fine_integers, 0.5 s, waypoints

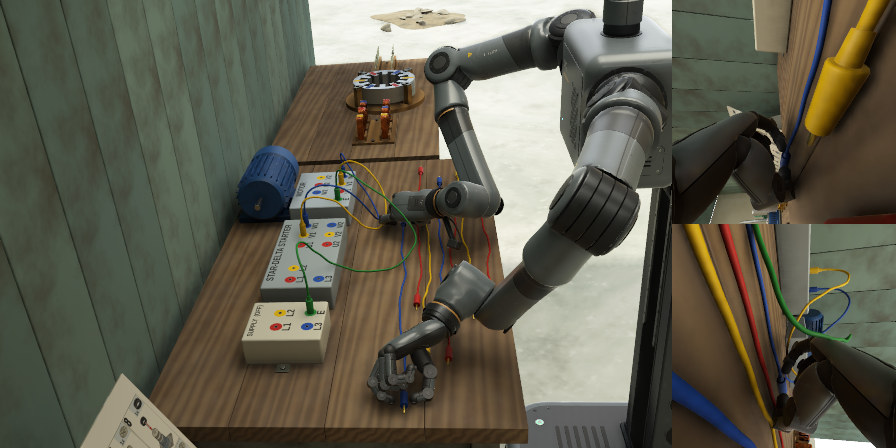R 463 -154 9, 17 -75 -64, 98 3 21, 15, tips 16 24 107, 26 68 109, 6 44 75, -13 40 66. L 439 457 7, -1 77 -64, -96 -18 -20, 10, tips 17 -28 108, 26 -65 109, 6 -44 75, -13 -40 67. Base. Camera 358 1354 814, 15 -87 -47, -99 -12 -10
46265,-15426,871,16984,15942,-5547,1538,1596,2429,10732,2592,6837,10911,560,4397,7482,-1313,4044,6628,43946,45670,651,-18837,14217,6753,1011,1681,-2795,10758,2562,-6529,10936,560,-4382,7456,-1308,-4004,6670,0,0,0

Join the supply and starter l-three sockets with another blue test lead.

46244,-15312,246,17001,15963,-5546,1564,1852,2371,10797,2565,6853,10917,560,4403,7446,-1338,4070,6603,43954,45676,336,-18842,14226,6761,993,1756,-2713,10741,2564,-6446,10824,560,-4384,7466,-1329,-3998,6591,0,0,0
